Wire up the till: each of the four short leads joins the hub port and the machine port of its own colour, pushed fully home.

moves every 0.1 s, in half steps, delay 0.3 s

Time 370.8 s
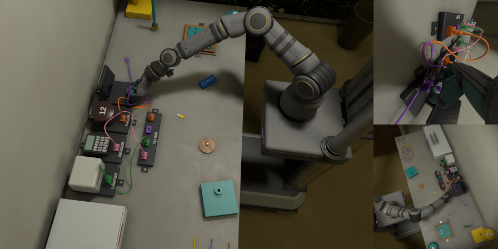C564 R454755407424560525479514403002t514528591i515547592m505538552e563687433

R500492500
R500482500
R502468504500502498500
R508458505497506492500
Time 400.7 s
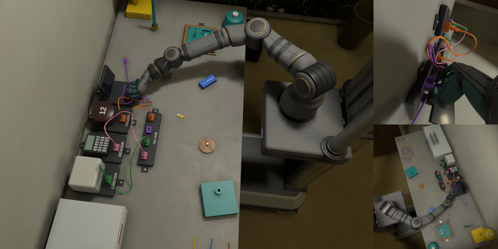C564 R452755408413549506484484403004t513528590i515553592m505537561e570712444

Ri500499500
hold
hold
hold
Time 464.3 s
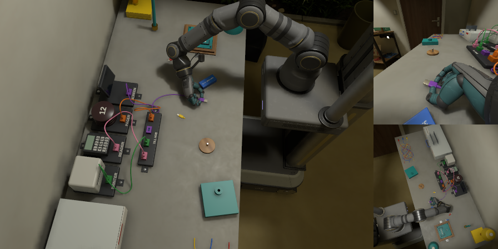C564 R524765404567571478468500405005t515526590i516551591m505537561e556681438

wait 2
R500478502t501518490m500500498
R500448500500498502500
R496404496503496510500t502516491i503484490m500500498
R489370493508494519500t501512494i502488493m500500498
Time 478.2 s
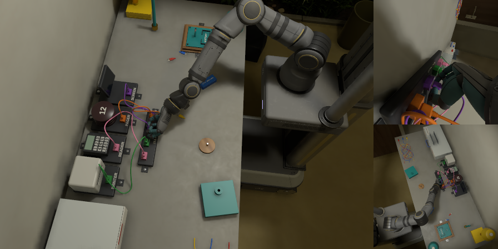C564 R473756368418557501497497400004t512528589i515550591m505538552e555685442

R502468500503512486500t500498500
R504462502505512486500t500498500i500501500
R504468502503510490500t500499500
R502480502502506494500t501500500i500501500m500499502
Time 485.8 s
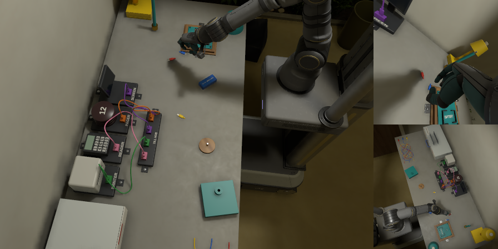C564 R510742446503600505419499559006t515526591i515553592m506536563e592647429

R479536534477552536500e465518509
R484534529481548536500e467518511
R492540523486538529500
R495542516490530523500
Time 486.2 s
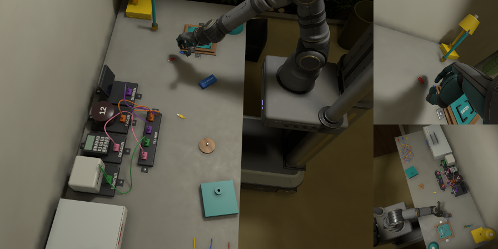C564 R504748451481597488445500583006t515526591i515553592m506536563e586649430

R497532510
R496518506497510508500
hold
hold
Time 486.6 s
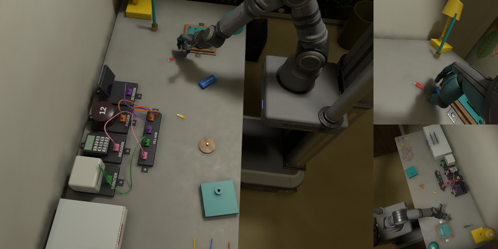C564 R502754455463592486465500594006t515526591i515553592m506536563e581652432

hold
hold
R500500500
hold
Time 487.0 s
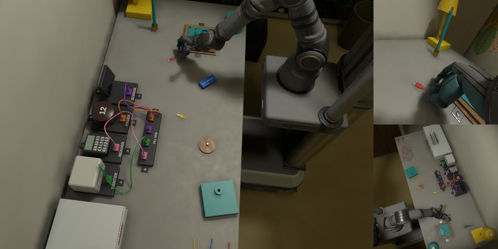C564 R501756455459590486469500595006t515526591i515553592m506536563e579653433

hold
R488506497
R475512494500502500500
R463518489
R461520487
R463526489500504502500
R469530492
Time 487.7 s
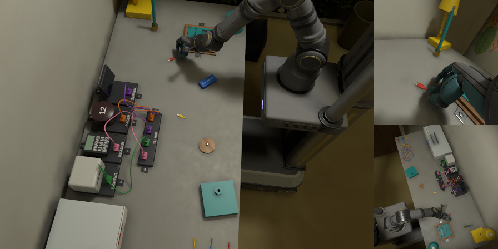C564 R500757455459590486469500595006t515526591i515553592m506536563e578654433

R479530494
R488526497
R496520498
R498516500
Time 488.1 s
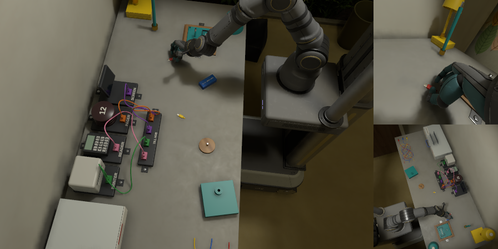C564 R494761453458590487471500596006t515526591i515553592m506536563e572658433

hold
hold
hold
Rt500501499i500498499
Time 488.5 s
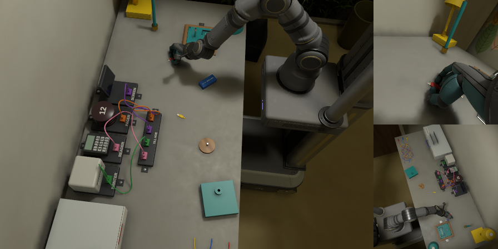C564 R493765453458590488471500596006t515526591i515553592m506536563e569661433

Rt500504498i501495498m500500498
Rt500507497i501493497m500500497
R500502502
Rt500500501i500499500m500500497
Rt500499501i500500501m500500497
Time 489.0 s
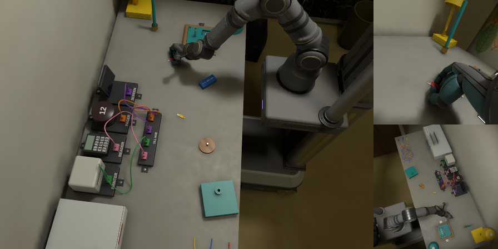C564 R493765453458590487471500596003t515528589i515551590m506536562e569661433

Rt500498501i500501501
hold
Rt499500500i500500501m500500501
Rt500501500i500499500m500500502
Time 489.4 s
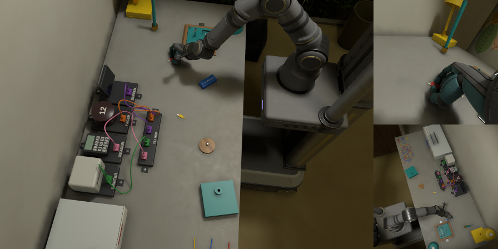C564 R493765453458590488471500596002t515528590i515550591m506537557e569661433

Rt500504499i501496499m500500501
Rt500507497i501493497m500500499
Rt500508496i501492496m500500497
Rt500508496
Rm500500497
hold
Rt501508497m500501498
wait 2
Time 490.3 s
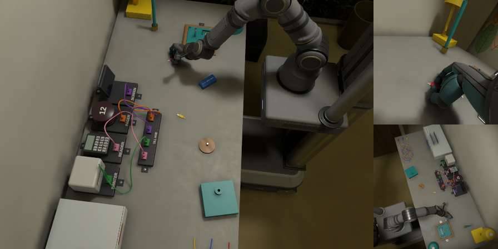C564 R493765453458590488471500596001t515529589i515549591m506536555e569661433

R500488502500506498500
R500474504500512498500
R501462512500526500500t500507497i501493497m500500499
R504460520500540500500t500504498i501496498
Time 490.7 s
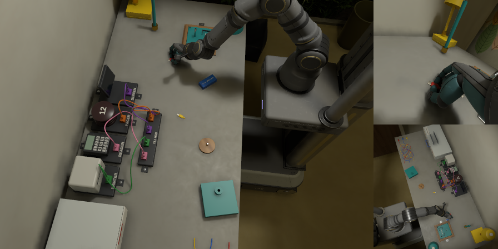C564 R493765453458590488471500596002t515529590i515549591m506537554e569661433

R504462524500552500500t500503499
R502466522500560498500
R497470514500566498500
R494474502500570498500m500500501
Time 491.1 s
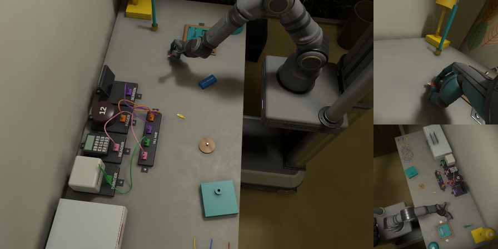C564 R493760455457590494485500599002t515529590i515549591m506537553e571660432

R489480491500572500500
R486488479500572500500
R486494469500572500500
R487502461500574500500
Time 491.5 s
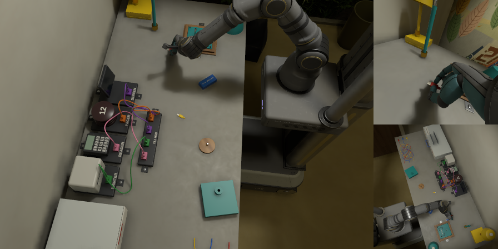C564 R493755458457590509520500598002t515529590i516549591m506537553e569661431

R490508455500574500500t501505498m500500499
R494514446500572500500t501506497i501495497
R503522442500570500500t501507497i501494497
R511528439500570500500i501493496
